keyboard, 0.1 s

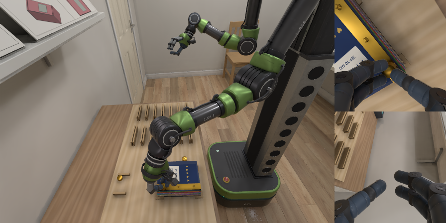R 2 324 993, -70 21 -68, -15 -98 -15, 11, tips 0 -14 145, 12 14 147, -12 14 147. L -60 570 309, 9 99 8, -69 12 -71, 3, tips 0 9 143, 12 -11 146, -12 -12 146. Base. Camera 1452, -4 62 79, 100 7 0

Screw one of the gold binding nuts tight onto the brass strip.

L> x3
